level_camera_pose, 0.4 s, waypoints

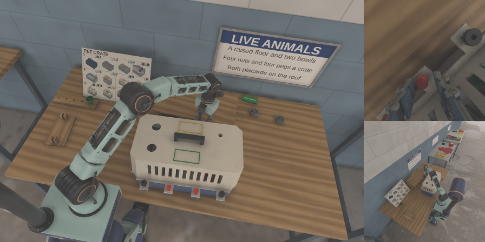R 162 1007 722, 0 100 0, 77 0 -64, 36. Base. Camera 1192, 4 81 58, 100 -5 0
R540752430500600500577500436036 B500500500

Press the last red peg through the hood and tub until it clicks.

R540752430500600500577500436010
